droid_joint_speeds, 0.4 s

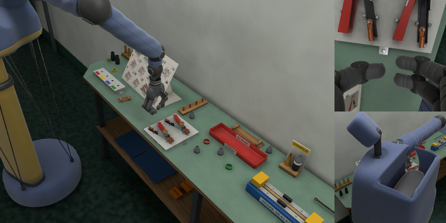R joints 72 106 -115 101 -46 -3 -82, 253 -859 88, 1 -1 -100, -96 28 -1, 14, tips 0 -19 159, 15 17 160, -15 17 160. Torso joints 914. Base. Camera -876 -1595 1163, 67 40 -63, 52 -85 2

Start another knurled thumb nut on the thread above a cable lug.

[0.05, 0.13, -0.12, 0.61, 0.04, -0.43, 0.88, 0.85, 0.000, -0.003, 0.000, 0.000, 0.003, 0.000, 0.000, 0.004, 0.000, -0.007, 0.000, 0.000, 0.002]
